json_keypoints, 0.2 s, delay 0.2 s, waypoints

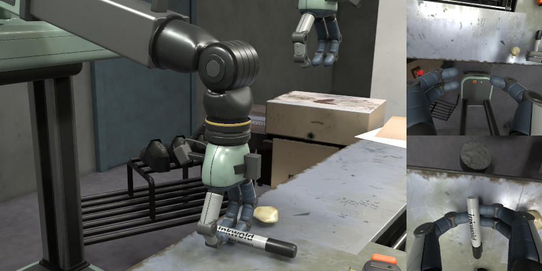R 702 -161 5, 0 0 -100, -15 99 0, 10, tips 0 -14 127, 12 13 130, -12 13 130. L 675 138 217, 3 -6 -100, 3 -100 6, 51, tips 0 35 132, 12 -34 133, -12 -34 133. Camera 1060 -667 327, -60 76 -26, 78 62 0
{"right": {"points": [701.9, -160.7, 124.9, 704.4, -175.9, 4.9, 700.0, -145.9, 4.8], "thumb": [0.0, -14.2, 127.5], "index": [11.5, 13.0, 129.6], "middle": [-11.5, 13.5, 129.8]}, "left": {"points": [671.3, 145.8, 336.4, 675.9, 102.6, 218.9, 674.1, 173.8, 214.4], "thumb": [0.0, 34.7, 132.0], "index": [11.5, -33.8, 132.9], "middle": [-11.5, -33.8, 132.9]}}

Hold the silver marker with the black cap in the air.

{"right": {"points": [695.6, -137.5, 188.3, 699.8, -128.0, 68.3, 696.0, -108.6, 71.4], "thumb": [0.0, 3.8, 116.5], "index": [11.5, -4.0, 119.6], "middle": [-11.5, -3.4, 120.6]}, "left": {"points": [699.2, 91.9, 308.9, 724.5, 19.2, 210.1, 716.9, 85.5, 185.1], "thumb": [0.0, 34.8, 131.9], "index": [11.5, -33.9, 132.7], "middle": [-11.5, -33.9, 132.7]}}
